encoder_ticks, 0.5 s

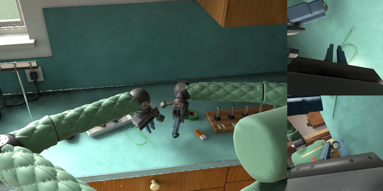R joints 85 34 -94 93 -35 84 -4, 679 -8 49, -73 47 -51, 42 -28 -86, 28. L joints 94 46 -96 117 85 -66 96, 728 86 59, 20 -29 -94, -37 86 -35, 13. Torso joints 629. Camera -200 372 889, 80 -22 -56, -28 -96 -2
3014,2435,977,3109,1649,3007,2002,28,3118,2567,959,3374,3012,1294,3145,13,629

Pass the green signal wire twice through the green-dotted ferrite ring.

3014,2435,977,3109,1648,3008,2002,0,3140,2502,914,3334,3087,1133,3026,16,629
